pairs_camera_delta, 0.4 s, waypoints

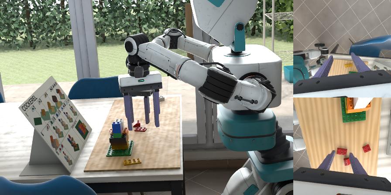R -30 98 1925, 7 95 31, -95 -3 32, 60. L -10 86 1420, 7 95 31, -98 12 -14, 76. Base. Camera 733, -7 -95 -30

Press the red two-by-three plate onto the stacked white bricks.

R: position x=+2 y=+10 z=+4 rotation rx=+0.1 ry=+0.1 rz=+0.1 grip=-1 | base forward=+0 left=+0 turn_left=+0.0
